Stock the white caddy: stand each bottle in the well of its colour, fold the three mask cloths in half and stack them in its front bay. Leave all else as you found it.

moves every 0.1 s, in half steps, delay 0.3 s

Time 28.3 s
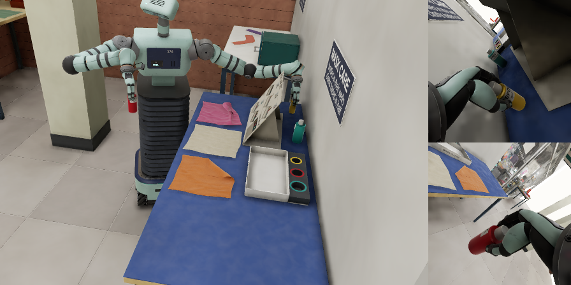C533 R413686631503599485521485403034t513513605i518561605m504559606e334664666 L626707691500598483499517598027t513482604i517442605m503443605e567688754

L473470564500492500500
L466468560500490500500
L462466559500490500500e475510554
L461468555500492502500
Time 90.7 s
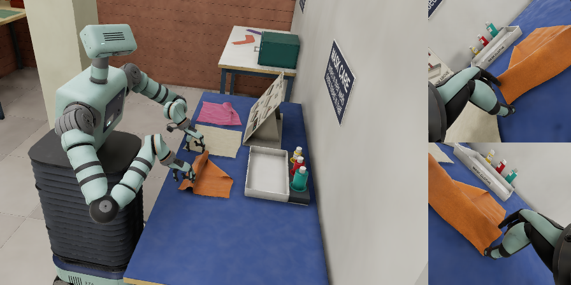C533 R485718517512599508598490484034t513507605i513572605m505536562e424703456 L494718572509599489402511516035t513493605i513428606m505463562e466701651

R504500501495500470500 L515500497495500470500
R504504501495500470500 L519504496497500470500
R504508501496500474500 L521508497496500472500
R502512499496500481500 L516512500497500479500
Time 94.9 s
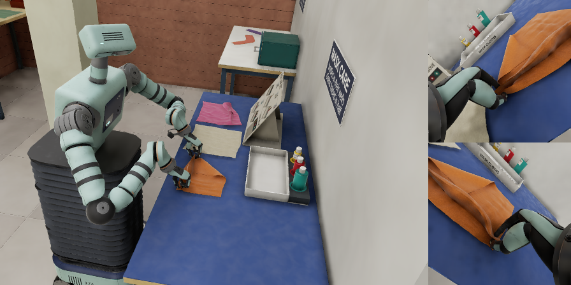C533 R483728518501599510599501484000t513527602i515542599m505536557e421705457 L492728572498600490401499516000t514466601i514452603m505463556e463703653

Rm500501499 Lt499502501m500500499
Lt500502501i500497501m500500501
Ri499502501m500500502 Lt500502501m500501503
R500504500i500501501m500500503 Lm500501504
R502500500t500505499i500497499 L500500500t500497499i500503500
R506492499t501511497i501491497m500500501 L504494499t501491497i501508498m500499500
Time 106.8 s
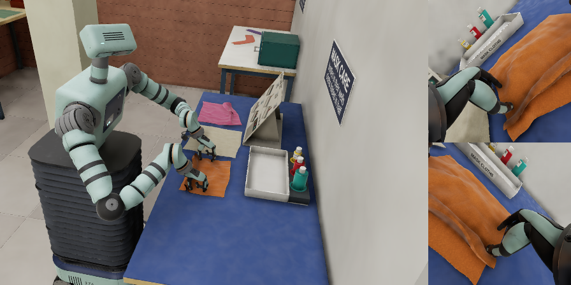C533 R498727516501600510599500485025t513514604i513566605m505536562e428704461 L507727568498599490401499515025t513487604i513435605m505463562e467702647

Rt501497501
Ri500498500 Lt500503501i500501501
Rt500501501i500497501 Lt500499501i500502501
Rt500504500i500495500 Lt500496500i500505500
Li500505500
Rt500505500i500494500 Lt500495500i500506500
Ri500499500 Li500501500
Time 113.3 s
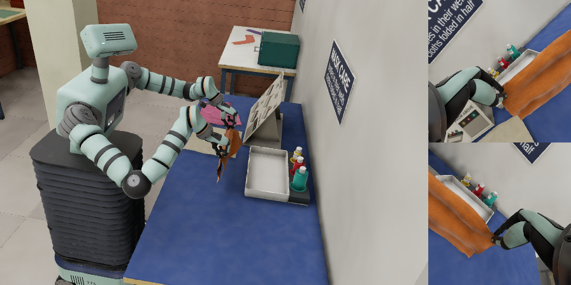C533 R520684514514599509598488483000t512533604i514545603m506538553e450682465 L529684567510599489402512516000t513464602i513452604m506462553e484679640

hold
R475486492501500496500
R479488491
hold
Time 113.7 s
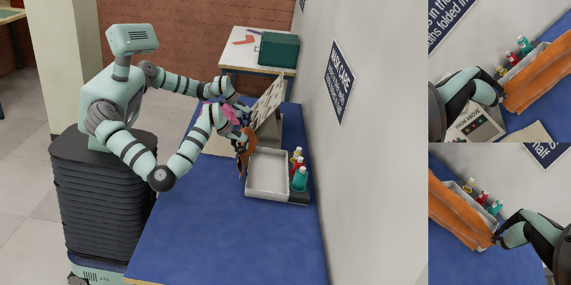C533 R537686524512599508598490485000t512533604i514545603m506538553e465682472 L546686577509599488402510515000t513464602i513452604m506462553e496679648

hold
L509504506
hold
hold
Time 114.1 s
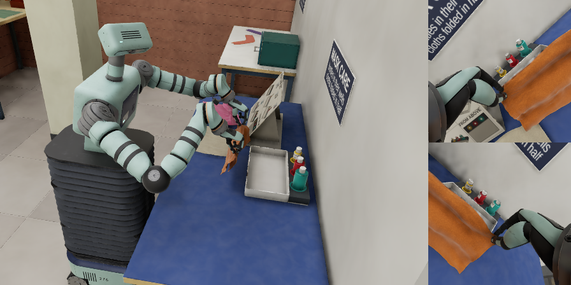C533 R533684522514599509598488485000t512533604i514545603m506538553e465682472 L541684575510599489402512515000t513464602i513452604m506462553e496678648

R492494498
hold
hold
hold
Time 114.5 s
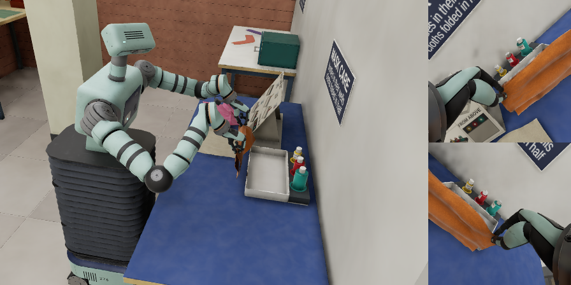C533 R534684523513599508598488485000t512533604i514545603m506538553e465682472 L542684576510599489402511515000t513464602i513452604m506462553e496678648

R498496501
hold
hold
R495500503 L495500503
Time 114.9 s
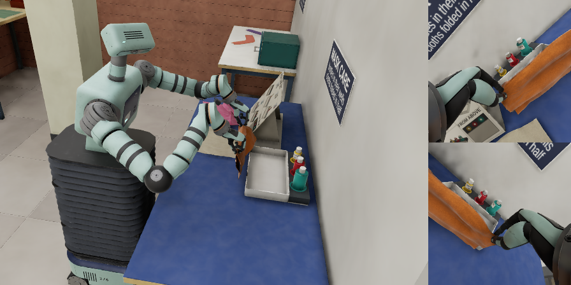C533 R534685523513599508598488485000t512533604i514545603m506538553e465682472 L543685576510599489402511515000t513464602i513452604m506462553e496679648

R490506506500500502500 L490506506500500502500
R485516513501500504500 L485516511
R479526518501500504500 L479524518501500504500
R477536519501500506500 L477536521501500506500
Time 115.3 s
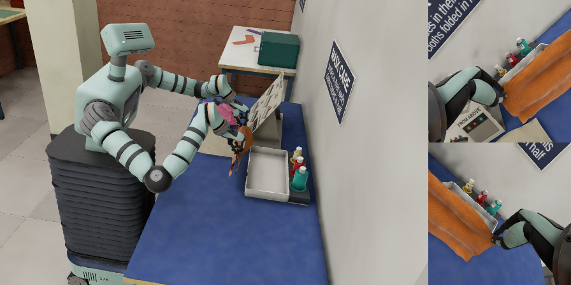C533 R534685523513599508598488485000t512533604i514545603m506538553e465682472 L542685576509599489402511515000t513464602i513452604m506462553e496679648

R477546521500500508500 L477546519500502508500
R486552517500500508500 L486552515502502509500
R498554510502500509500 L499552512502500509500
R516552504502500509500 L518550504501500506500
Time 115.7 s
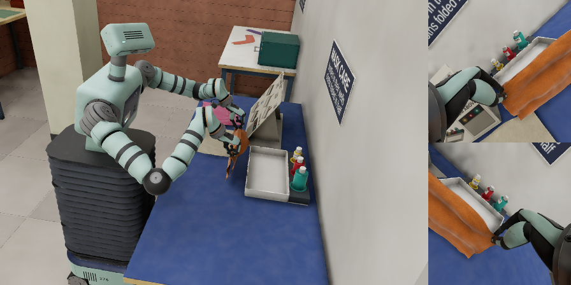C533 R530692527509599509599493485000t512533604i514545603m506538553e464685473 L538693580506599489401507515000t513464602i513452604m506462553e493682652

R531546497 L533546497501500504500
R547538492500500502500 L545540492501500504500
R556530490500500502500 L556532490
R562524490 L562524490
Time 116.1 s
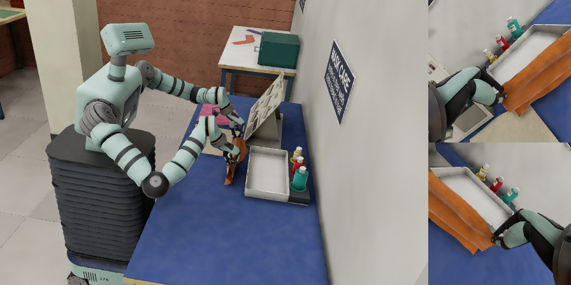C533 R531705529503599510599499484000t512533604i514545603m506538553e462690475 L540704582500599490401502516000t513464602i513452604m506462553e490688655

R566518491 L566518491
R568512489 L566512491
R566510489 L568508489
R564508488501500496500 L566508489
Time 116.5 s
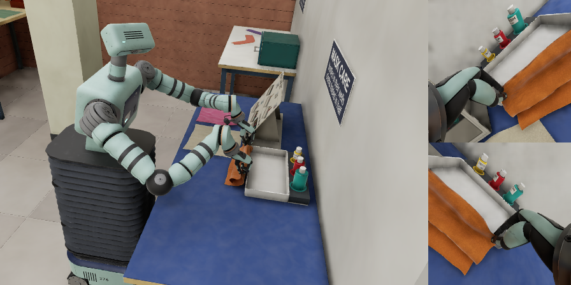C533 R544712527500600510599501485000t512533604i514545603m506538553e465691480 L552712579498600490401499516000t513464602i513452604m506462553e491689649

R564506488499500494500 L564508490499500494500
R562508490498500491500 L561508492498500489500
R560510491499500487500 L558510491497498487500
R553512492498502483500 L553512492497498485500
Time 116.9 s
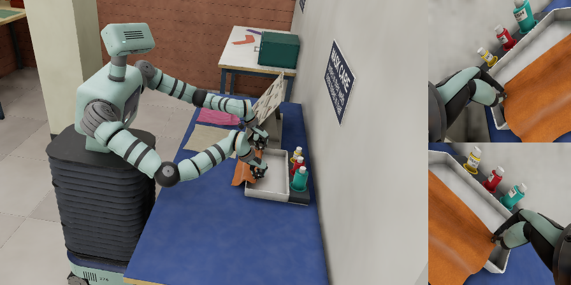C533 R559716524501599510599500485000t512533604i514545603m506538553e471687486 L568715577498600490401499516000t513464602i513452604m506462553e495686640

R549514493496502481500 L549514493498500481500
R543514493496500481500 L541516493498500481500
R534516494498500483500 L534518494498500483500
R524516495499500487500 L526514496497500487500
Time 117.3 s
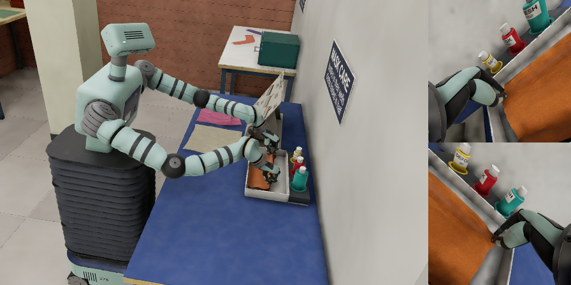C533 R573719522510599508598492484000t512533604i514545603m506538553e475684494 L581719575507599489402508516000t513464602i513452604m506462553e496683631

R515512495500500492500 L515512497498500491500
R506508499 L506508499
R500504500 L500504500
R498500500
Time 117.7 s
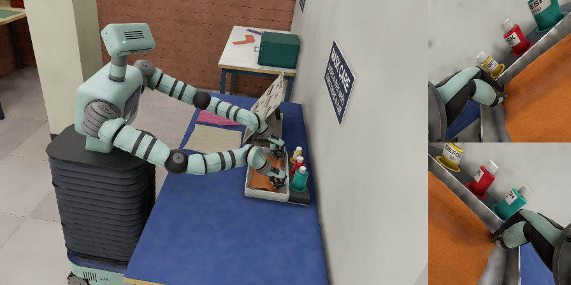C533 R580724521520598507597482485000t512533604i514545603m506538553e477682499 L589724574517598487403519515000t513464602i513452604m506462553e497681625

hold
L496496501
hold
hold
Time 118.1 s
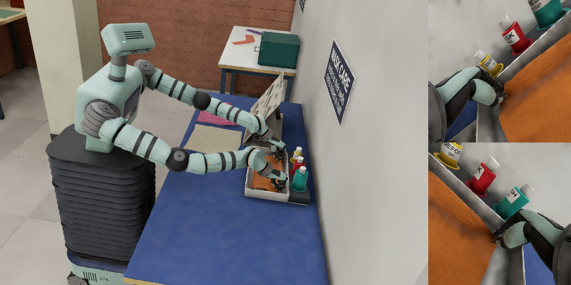C533 R582726521521598507597481485000t512533604i514545603m506538553e478682501 L590725574518598487403520515000t513464602i513452604m506462553e496681623

hold
R494496501
L493496503
R494494499
L494496501
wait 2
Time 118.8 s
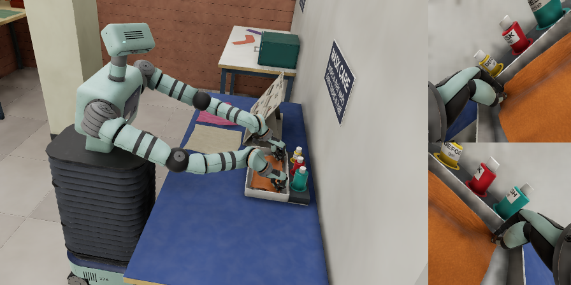C533 R581725521521598507597481485000t512533604i514545603m506538553e478682501 L590725574518598487403520515000t513464602i513452604m506462553e496681623

R496490501 L496490501
R494482501 L496482501
R494470501499500498500 L495468503
R496458501 L495456503
R496444501 L496444501
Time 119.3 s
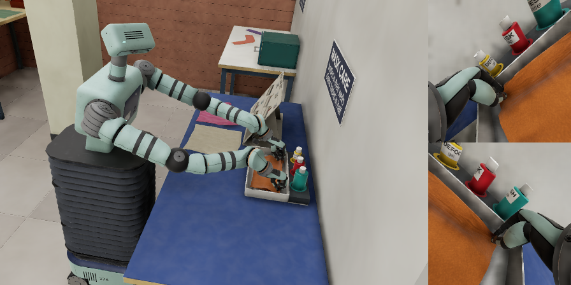C533 R581725521521598507597481485000t512533604i514545603m506538553e478682501 L590725574518598487403520516000t513464602i513452604m506462553e496681623

R496434501 L498434501
R500430502 L500430502
R502430500 L500430500
R498438500501500502500 L498438500500500502500
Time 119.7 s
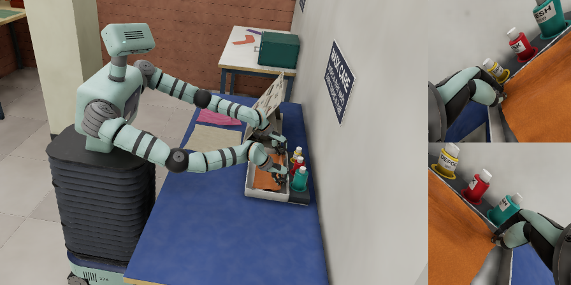C533 R581717521522597506597480485000t512533604i514545603m506538553e478680498 L590717574518598487403520515000t513464602i513452604m506462553e498679626

R494450501501500506500 L496448501501500506500
R487468503502500511500 L487470503502500511500
R477488503503500515500 L477488503503500515500
R466510504504500519500 L466510506504500519500
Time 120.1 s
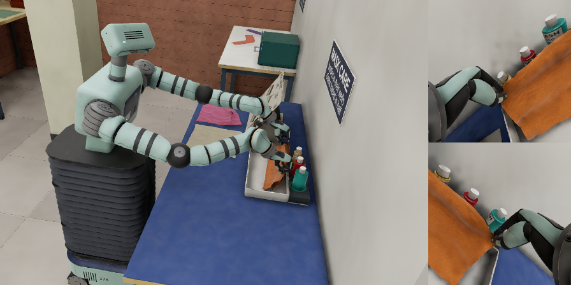C533 R582703521521598507597480485000t512533604i514545603m506538553e480674498 L590702574517598487403519515000t513464602i513452604m506462553e499673626

R457528507503500523500e499504498 L457526507503500523500e499506506
R453536508503500523500 L453536508503500523500
R452540505503500523500 L453540510503500523500
R453542508503500523500 L453542508503500521500
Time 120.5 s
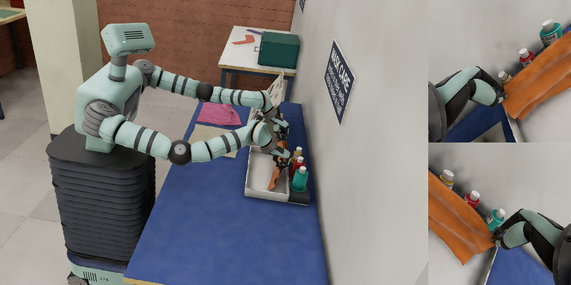C533 R577700521510599509598491484000t512533604i514545603m506538553e480672498 L586700574506599489402508516000t513464602i513452604m506462553e500671625

R455542508503500521500 L454542506503500521500
R460542505504500519500 L459542507504500519500
R464542504502500517500 L466542506502500517500
R472540504501500513500 L472540504503500513500
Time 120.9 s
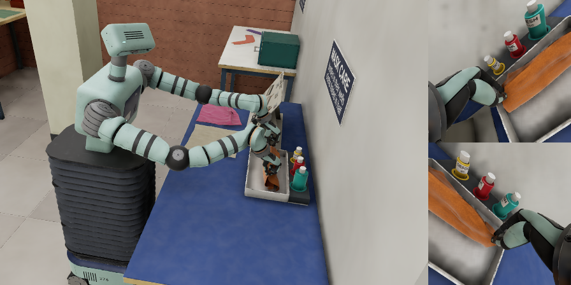C533 R567710523493599511598509484000t512533604i514545603m506538553e478677496 L576710576490599491402491516000t513464602i513452604m506462553e499676629

R479536503502500509500 L477534503502500509500
R485526503503500507500 L483526502501500506500
R489520502 L489520502
R494512501 L493512503
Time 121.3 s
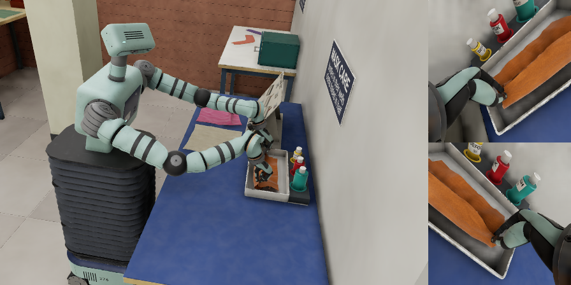C533 R560720524481597513596521485000t512533604i514545603m506538553e476682495 L568720577477597494404478515000t513464602i513452604m506462553e497681629

R496506501 L496506501
hold
hold
hold
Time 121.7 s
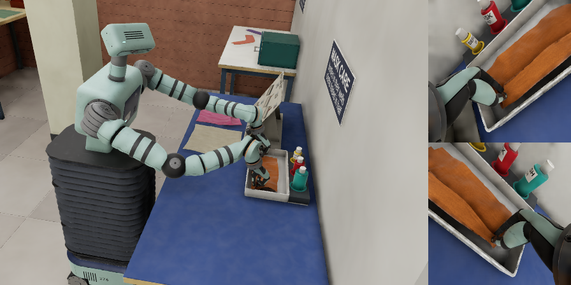C533 R558725525478596514596524485000t512533604i514545603m506538553e475685496 L566725577474596494404475515000t513464602i513452604m506462553e496684630

hold
hold
R498496500
hold
hold
L498496501
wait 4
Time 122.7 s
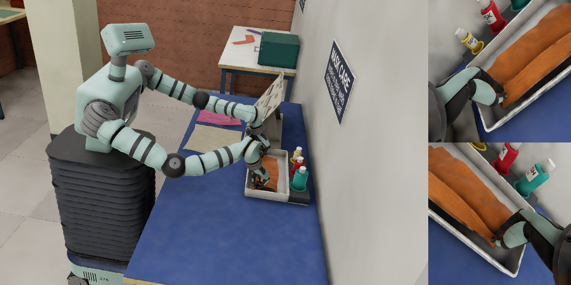C533 R558726525478596514596524485000t512533604i514545603m506538553e475685496 L566725577474596494404476515000t513464602i513452604m506462553e496684630

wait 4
Rt502511495i501492497m500500501 Lt501493497i502511496m500500501
Rt501503499i500499500m500500503 Lt501501500i501504499m500501504
Rt500494501i499507502m500499507 Lt500510502i499496501m500501507
R498498500t501491501i499510502m500499508 Lt500511502i499493501m500501508
Rt500490501i498510502 Lt500511502i499492501
Rt500494500i499509501 Lt500506501
R498498501t500498500i499509501 Lt500502500i500498500
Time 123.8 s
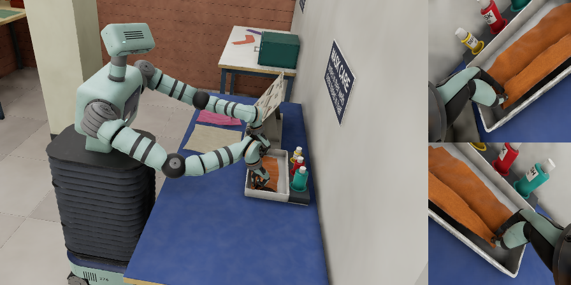C533 R558726524478596514596524485000t513531604i514547604m506537557e475685496 L566725577474596494404475515000t513469603i513451605m506463558e496684630

Rt500501500i499508501m500500501
R496492501t500500501i499509502 L496490501i500498500
R494480501t500499500i499510502 L493482503t500501500
R483462502t500497500i499510501 L483464502t500503500i500496500
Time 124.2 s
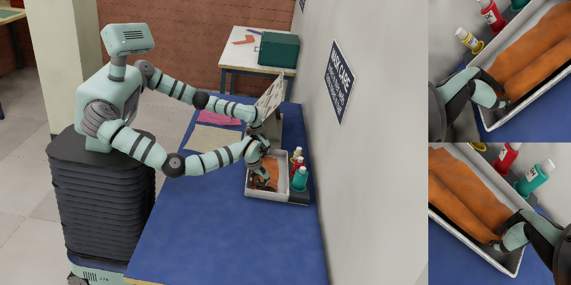C533 R558726525478597514596524485008t513524604i513552604m506537562e475685496 L566725577474596494404476515009t513476605i513446605m506464562e496684630

R468444505t500500499i500499500 L470444505t500502500i500499500
R454436512t500495500i500500499 L456436514t500507500i500495500
R443438524499500498500t500497500i500497499 L443438524t500503500i500498500
R438454539499502496500t500493500i500503499 L437454541499502498500t500506500i500494500
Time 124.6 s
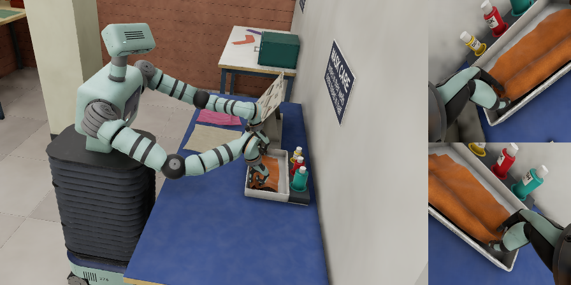C533 R556720525478597514596524485014t513523605i512563606m506536562e475684494 L564720578475597494404476515012t513477604i513443605m506464562e496683632

R436476557499502496500t500497500i500501500 L439476560499502496500t500502500i500498500
R438492572499502496500t500494500i500505500 L442494575499502494500t500506500i500495500
R442504583499502494500t500499500i500501500 L445506586498504491500t500501500i500499500
R443510587498502491500t500495500i500504500 L446512592498504491500t500505500i500495500
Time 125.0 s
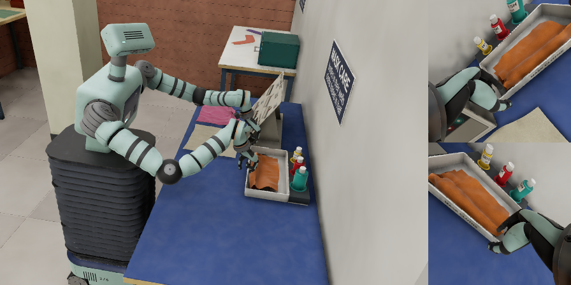C533 R544709531481597513596521484018t512518604i512562605m506536562e472686489 L552709585477597493404478516019t513482604i513439605m506464562e494685643

R440512589498502491500t500499500i501500500 L446514592499504494500t500501500i499500500
R441512587498502491500t500495500i500504500 L446514592499504494500t500504500i500496500
R443512587498502491500t501500500i501500500 L446514592498504491500t500501500i499500500
R443512587500504490500t501496500i500504500 L446512590498502491500t500504500i500496500e413514576
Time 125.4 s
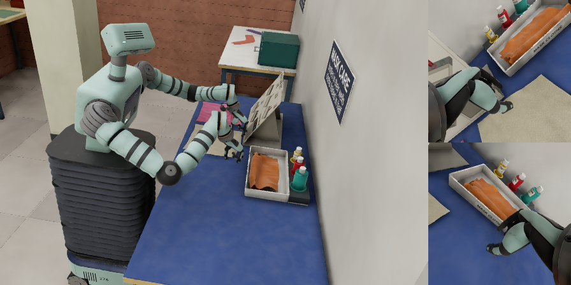C533 R531711550488599512597514482023t512514604i512565605m506536562e471691493 L541711603484598492403486518024t513486604i513435605m506464562e484691664

R443512587500504490500t501500500i500501500 L446514592500502492500t500501500i500499500e406510569
R447512578498502491500t500496500i500504500e504504554 L450512585500504492500t500504500i500496500e406504560
R453508569497502493500t500499500i499500500e515480540 L456510574500504492500t501500500i501500500e415502546
R464506551499502496500t500497500i500503500e518474527 L467508556t500503500i500497500
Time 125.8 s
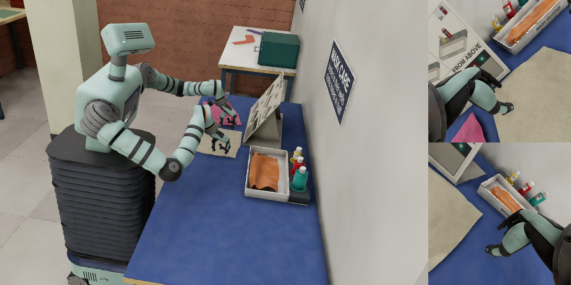C533 R519714569496599511598507479027t513512605i513567605m506536562e471696503 L529714624491599491402493521028t512489604i512433605m506464562e467693683

R476504531501500496500t500498500e512480517 L477504536500500498500
R486500515e506488510 L488500518500500498500t500502500
Re503494505
hold
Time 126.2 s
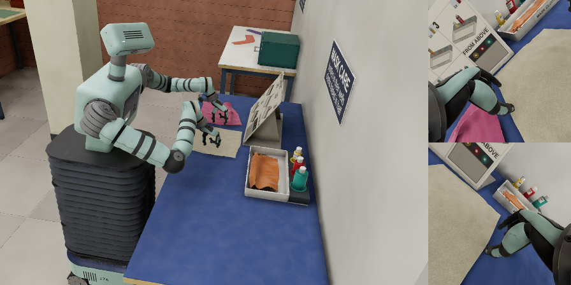C533 R511717583501600509597501478030t513510605i513569605m506536562e473694513 L521717639496599491403498523031t513491604i513431605m506464562e448694694

R499498498
hold
hold
hold
R497496495 L499498496
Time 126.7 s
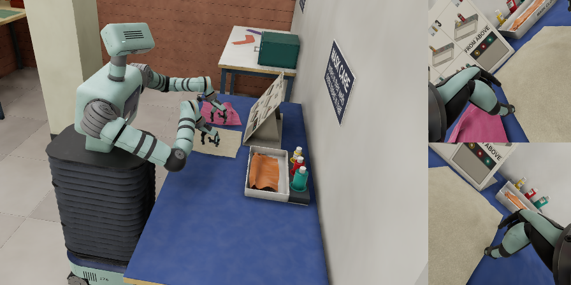C533 R510717585501600510598501478032t513508605i513571605m506536562e474692514 L520717640497600491403499523033t513492604i513429605m506464562e445694696

hold
hold
R498498500 L499498498
R498504500 L500504500
R498510500 L500510500
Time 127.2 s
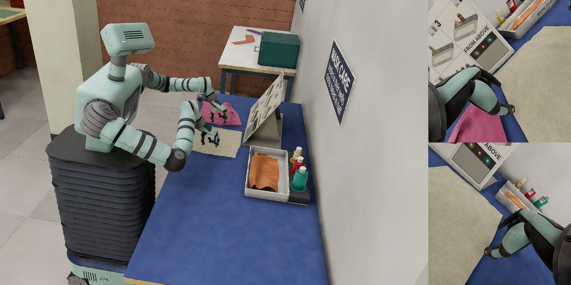C533 R510717584501600510598501478032t513508605i513571605m506536562e474692514 L521717640497600491403499523033t513492604i513429605m506464562e445694695

R500520498500502500500 L500520500
R502528499 L501528502
R500528498 L500528502
R499526498 L500524502
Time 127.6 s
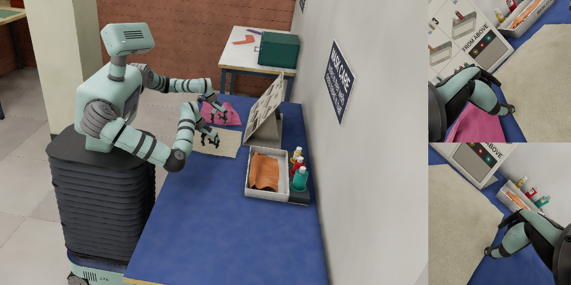C533 R510719585501600510597501478032t513508605i513571605m506536562e474693514 L521719640496599491403499523033t513492604i513429605m506464562e445695695

R499522498 L498520500
R498516500 L499516498
R498510500 L499510498
R498508500 L498508500
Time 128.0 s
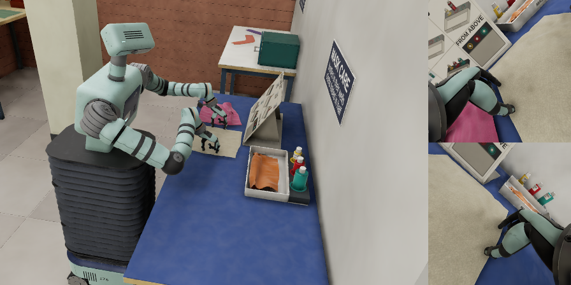C533 R511726585501600509597501477032t513508605i513571605m506536562e472695513 L522726641496599491403499523033t513492604i513429605m506464562e443699693

Rt500499500
Ri500499500
Rt500498500
Li501500500
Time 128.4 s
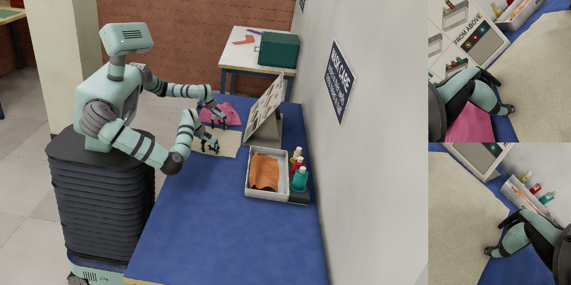C533 R510727585502600510597500477032t513509604i513571605m506536562e472696513 L521727641497600491403500523033t512491604i512429605m506464562e442700692

Rt500503500i500496500 Lt500497500i500503500
Rt500505500i500494500 Lt500494500i500506500
R498508500
L498508500
Ri500499500 Lt501493500i501507500
Lt501480497i502520497m500500498
Rt500506500i500493500 Lt503468493i504532493m500500497
Rt501519498i501480498m500500498 Lt503465490i504535490
Rt502531493i503468493m500500497 Lt503468489i503527490m500500497
Rt503535490i504465490 Lt502476490i502515493m500500497
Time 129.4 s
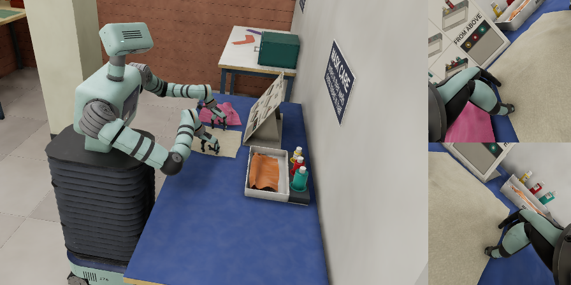C533 R510727585502600510597501477032t513509604i513572605m506536562e472696513 L521727641497600491403499523026t513487604i513434605m506464561e442700692

R501508496500502500500t503534489i504472490m500500497 Lt502479492
R503506497t503526489i503486494m500500497 Li501515493m500500497
Rt502520492i502486495 L499504498500500500500t502478490i502517492
Rt502520491m500500497 Lt503478490i503518492m500500498
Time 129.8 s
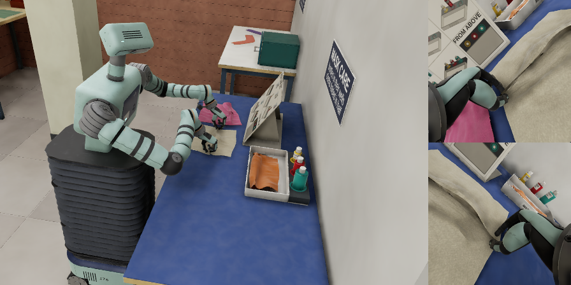C533 R510728585501600510597501477000t513530601i515544599m506536560e472696513 L521728641497600491403499523000t514469601i516456600m506463557e442700692

Rt503522490i503484493 Lt503477489i504519491m500500498
Rt503524489i503483492m500500497 Lt503476488i503520490m500499498
Rt504524488i504482491
R499504498t503521491i503485493 L498504500t502479491i503517492
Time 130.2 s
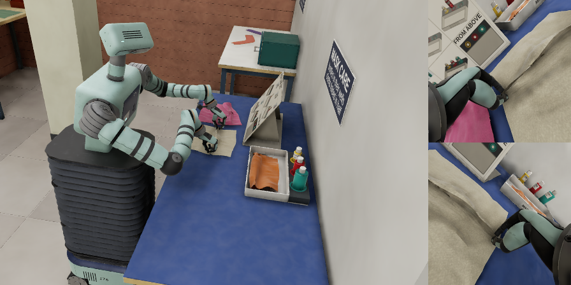C533 R511728585502599510597501476000t513532602i515543601m506537556e472696513 L521728640497599490403499523000t514468602i515455601m506463555e442700692

R500498500500498500500t503519493i502487495m500501499 L498498500500498500500t502481493i502515494
R500484498500496500500t503517494i502489496 L500486500t502483494i502513495
R500464498498496500500t502516494i502489496m500501499 L500466498500496498500t501484494
R504442499499496498500i501489496e516472504 L503442497499496496500i501512495e517480506
